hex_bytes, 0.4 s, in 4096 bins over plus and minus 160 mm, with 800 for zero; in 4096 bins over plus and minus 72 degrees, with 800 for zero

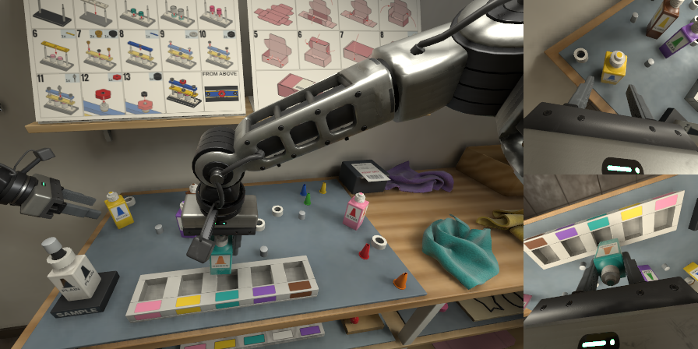R -76 329 268, -12 98 13, -99 -10 -11, 41. L -434 358 419, 49 74 45, 68 0 -74, 59. Base. Camera 451, 0 53 85, 100 0 0

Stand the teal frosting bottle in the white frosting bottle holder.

8AB79987A7ED7F57DCA5780080080080080080076A800800800
